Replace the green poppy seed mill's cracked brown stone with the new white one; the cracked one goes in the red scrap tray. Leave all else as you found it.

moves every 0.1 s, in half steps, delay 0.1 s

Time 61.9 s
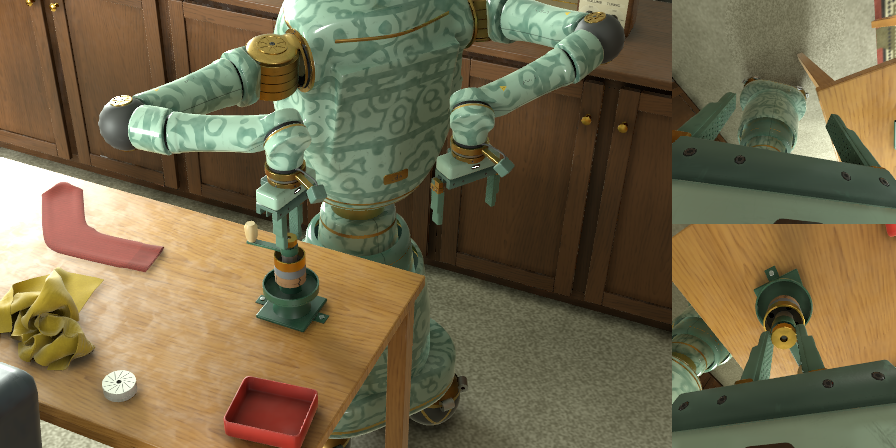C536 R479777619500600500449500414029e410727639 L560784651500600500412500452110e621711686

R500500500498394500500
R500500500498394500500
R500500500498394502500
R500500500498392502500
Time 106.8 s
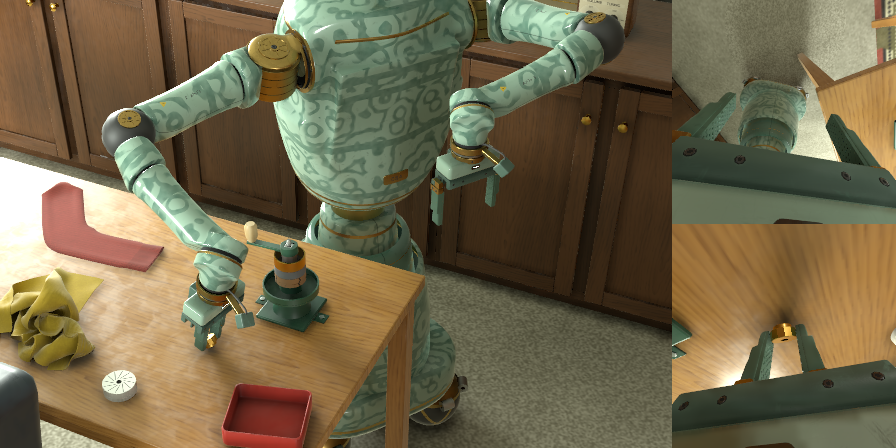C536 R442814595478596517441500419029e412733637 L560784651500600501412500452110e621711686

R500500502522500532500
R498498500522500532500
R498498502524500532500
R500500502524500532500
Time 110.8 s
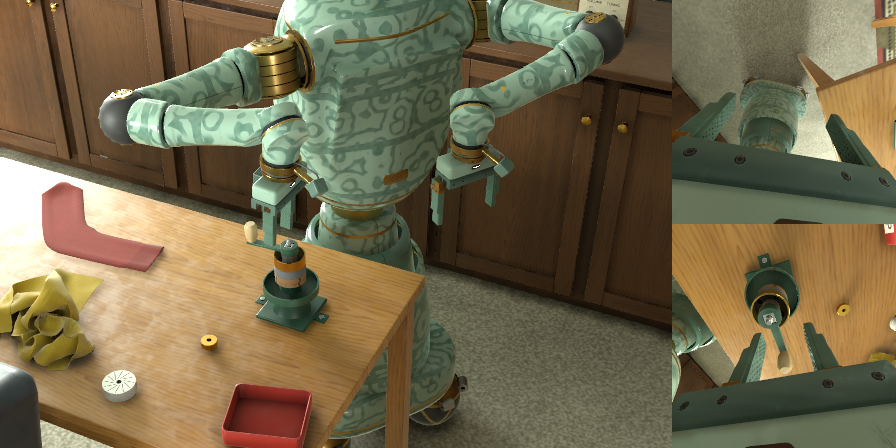C536 R476772618495600502455499411047e410724638 L560784651500600501412500452110e621712686

R513560509499498492500
R504542502
hold
hold
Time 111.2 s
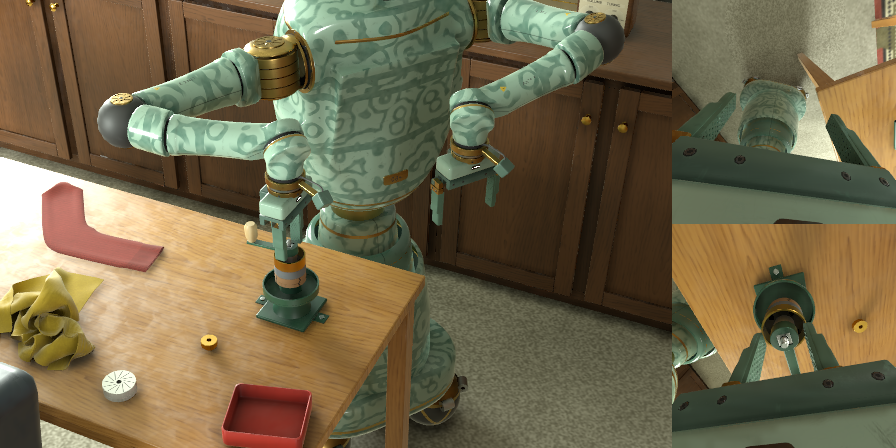C536 R479782619500600500456500410047e409726640 L560784651500600501412500452110e621712686

R500500502500500500472
hold
hold
hold
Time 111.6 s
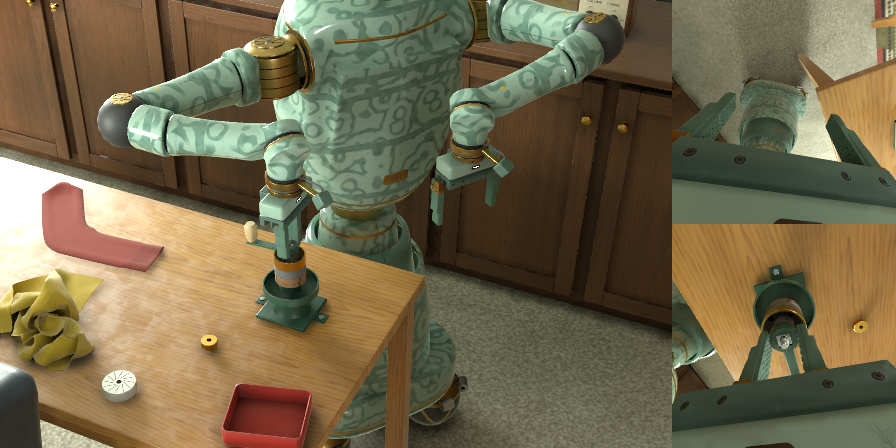C536 R479782619500600500456500410031e409726640 L560784651500600501412500452110e621712686

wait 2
R500464500
R494432502
R474434502
R448460500
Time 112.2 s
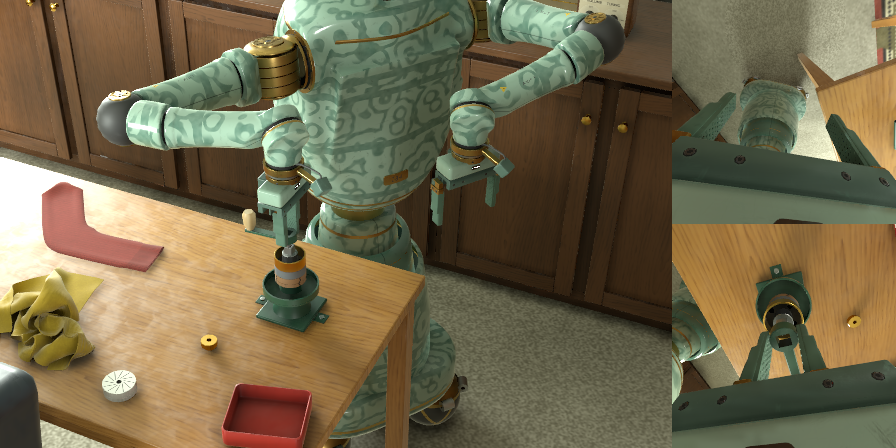C536 R478774619501600500456500410031e409725640 L560784651500600501412500452110e621712686

R422500498
R404534497
R400558499e453530593
R406568499e464532588
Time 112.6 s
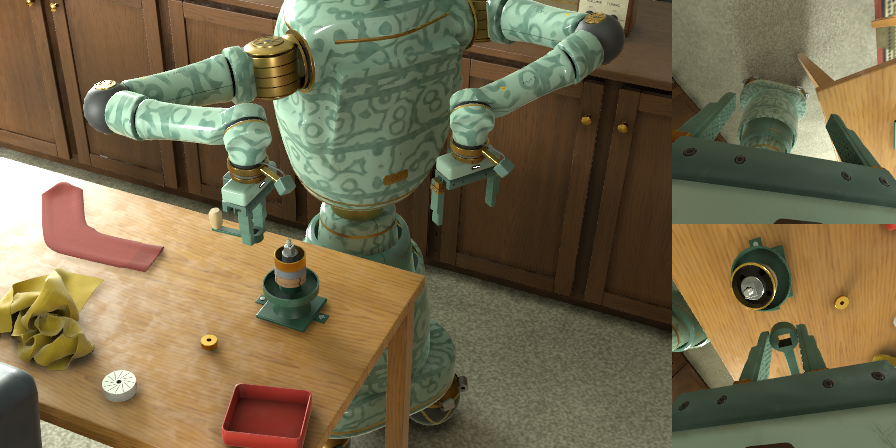C536 R461776619501600500456501410031e400727654 L560784651500600501412500452110e621712686

R416578498e475530574
R424586499500498502500e483526563 Le498498500
R436596499e490526549 Le500502500
R448600500e496524534 Le500502500
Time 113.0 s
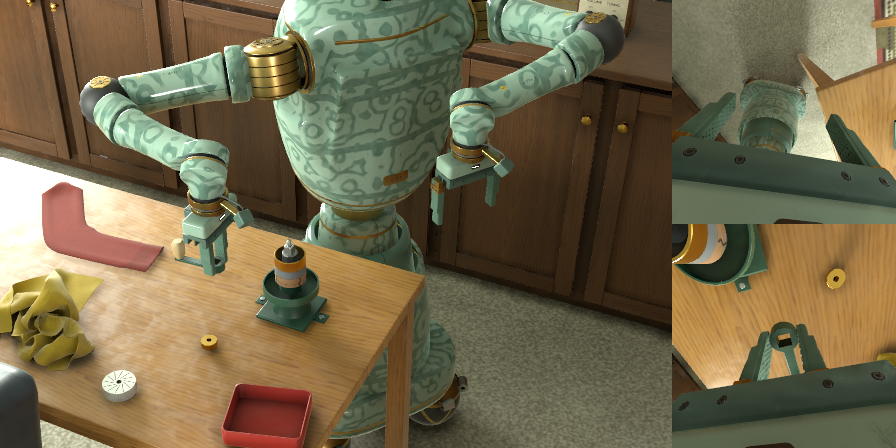C536 R444793619501600501457501410031e394734670 L560784651500600500412500452110e621712686

R466594500e501518514
R482584499e502510498
R492564499e503502488
R498542500e501488484
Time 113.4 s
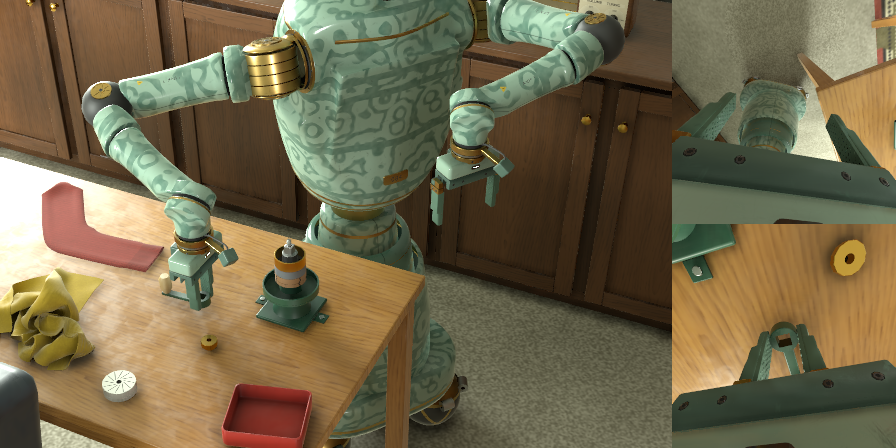C536 R437813619500600500457501410031e394738674 L560784651500600500412500452110e621712686

R500520500e501486486
R502506500
hold
hold
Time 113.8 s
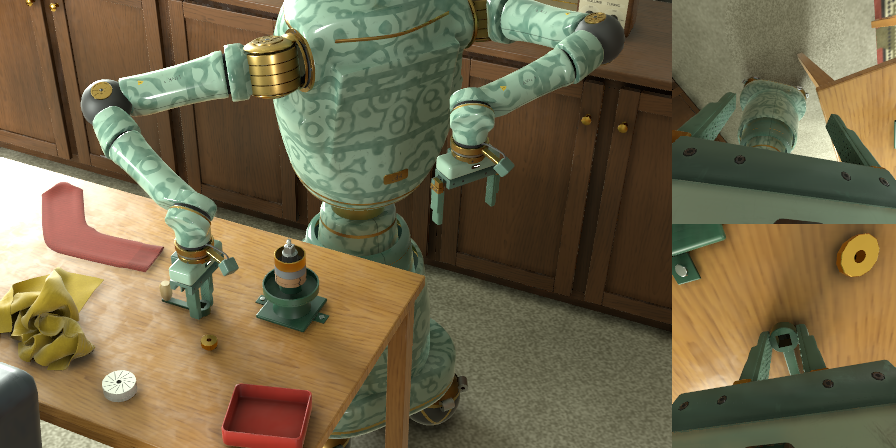C536 R437816619500600500457500410031e394736671 L560784651500600500412500452110e621712686

R500500500
hold
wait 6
R500498500500500500515
R500500500
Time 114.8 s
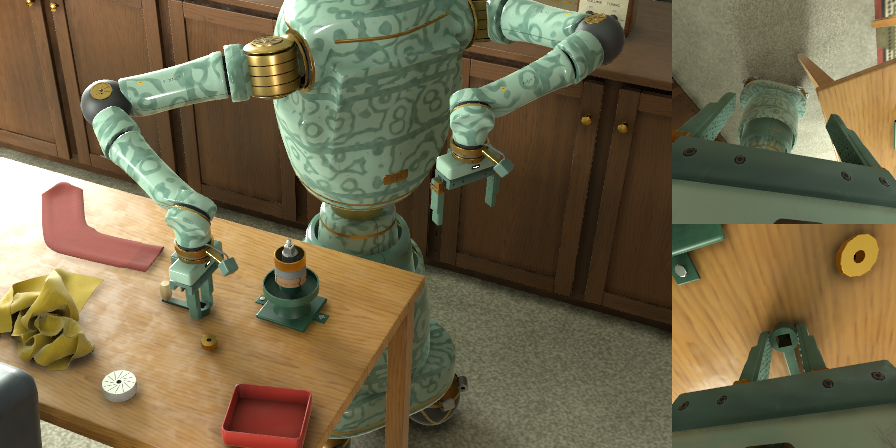C536 R437816618500600500457500410031e394736671 L560784651500600501412500452110e621712686

hold
hold
R500498502
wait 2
R500496500
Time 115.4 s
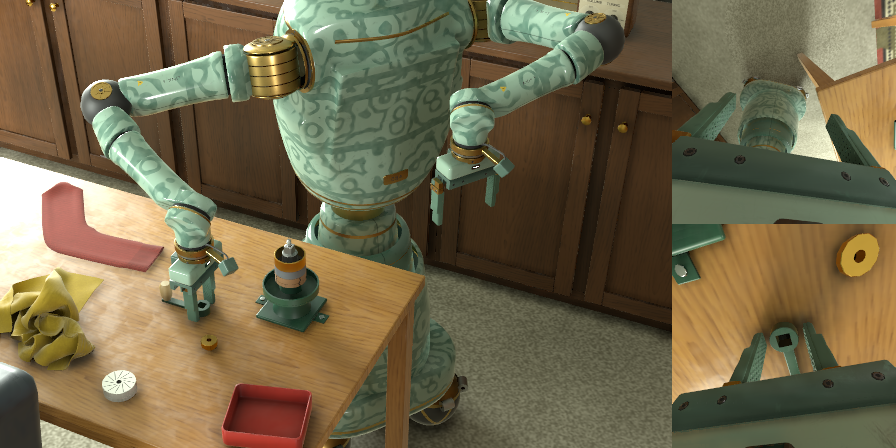C536 R437816619500600500457500410046e394736671 L560784651500600501412500452110e621712686

R500478500
R502454500500500498506
R510426503e495496514
R518408503500500500506e497492508 Le500500500
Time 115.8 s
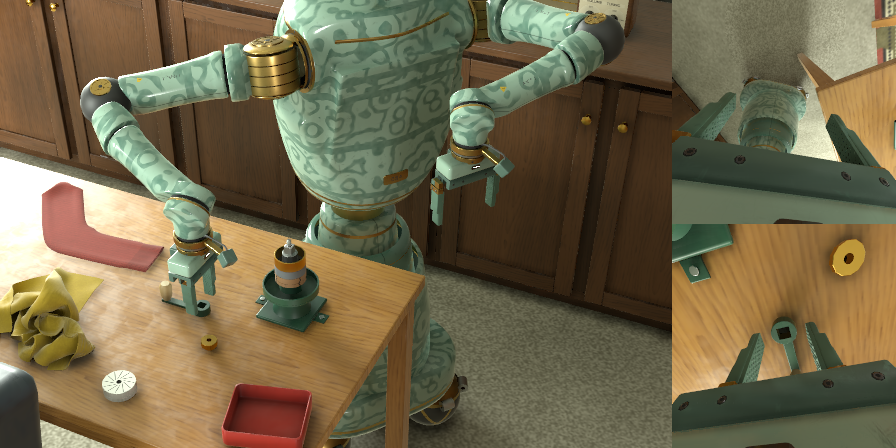C536 R437809618501600500457500410052e394735673 L560784651500600501412500452110e621712686

R534402500e501486488 Le500498500
R550406502500500500506e504480468 Le500496500
R564412501e511478453
R572418503500502500506e518478439
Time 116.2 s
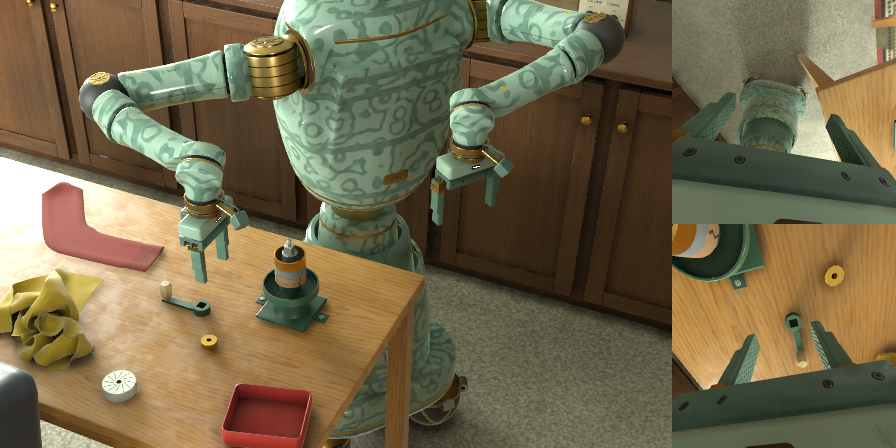C536 R446790619501600499457500410064e394733672 L560784651500600501412500452110e621711686

R582426502e527478426
R590434502e534480412
R596446503502500500500
R598460503
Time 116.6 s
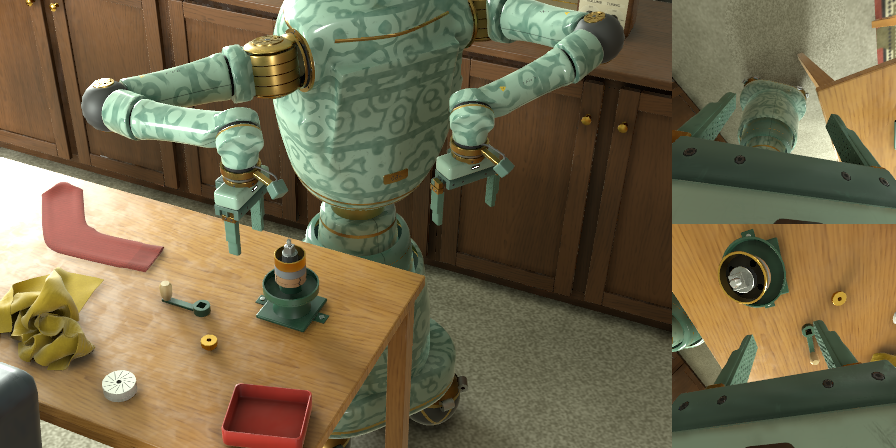C536 R463775619500600499456500410070e399728657 L560784651500600501412500452110e621711686

R582490502
R562520502500500498503
R532544502
R512558501
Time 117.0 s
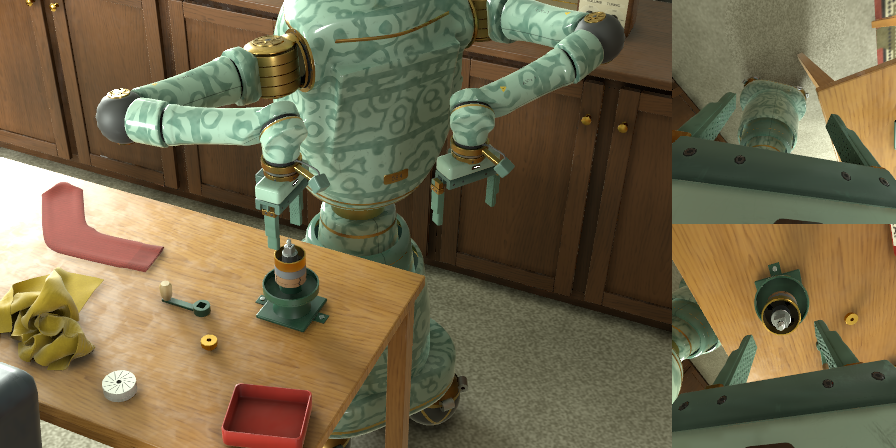C536 R479775619500600500456500410073e409725641 L560784651500600501412500452110e621711686

R500564500
R500562500500500500500
R500550502
R500534502
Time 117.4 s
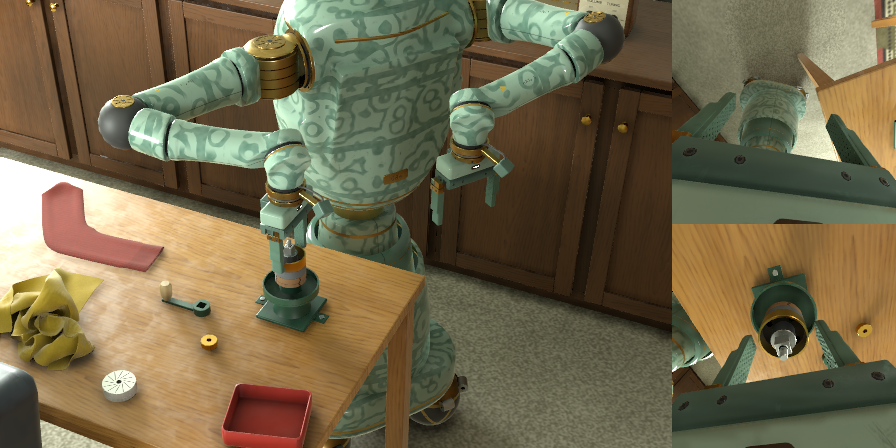C536 R479788619500600500456500410073e410727639 L560784651500600501412500452110e621711686

R498516502
R500504500
hold
R500500500500500500471
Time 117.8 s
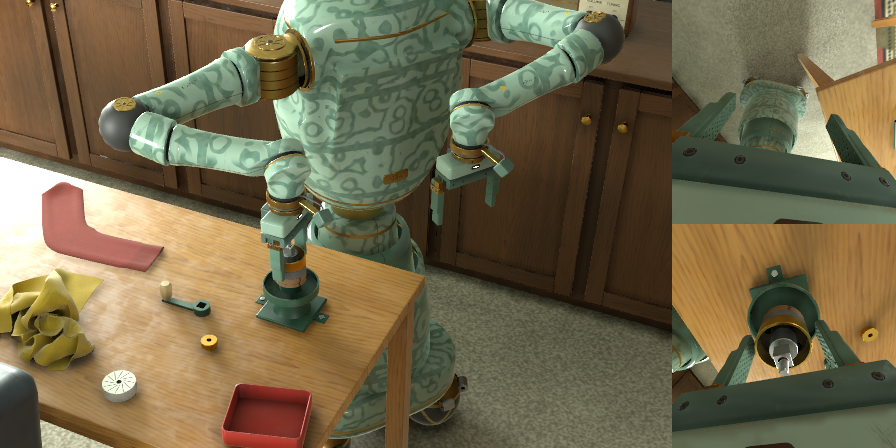C536 R479791619500600500456500410073e410728639 L560784651500600501412500452110e621711686

hold
hold
R500498502
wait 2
R500478500
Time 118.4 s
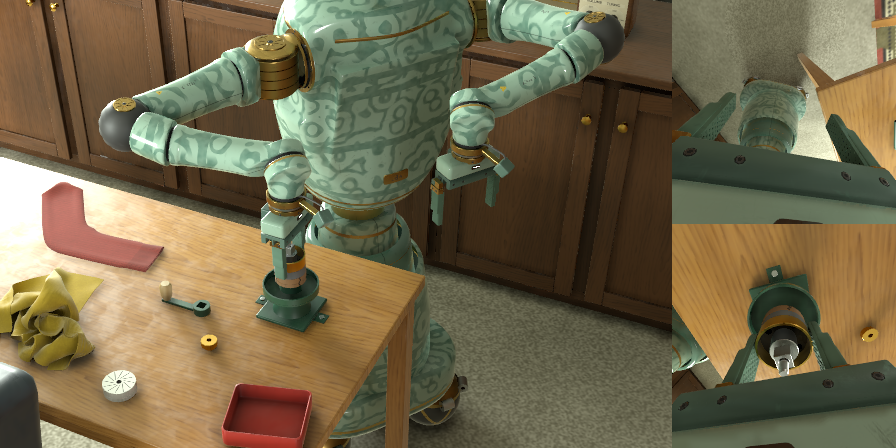C536 R479791619500600500456500410057e410728639 L560784651500600501412500452110e621711686

R500456500
R500440502
R500434502
R500430502
